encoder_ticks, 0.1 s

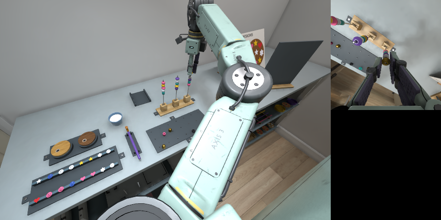R joints 71 110 -84 54 -77 106 -49, 696 -421 201, 0 0 -100, 58 -81 0, 17. Torso joints 618. Base. Head -28 45. Camera 228 -38 524, 63 -33 -71, -46 -89 0
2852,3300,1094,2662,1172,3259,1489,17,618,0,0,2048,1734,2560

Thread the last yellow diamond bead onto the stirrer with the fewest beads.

2860,3291,1093,2679,1171,3249,1496,11,618,0,0,2048,1734,2560
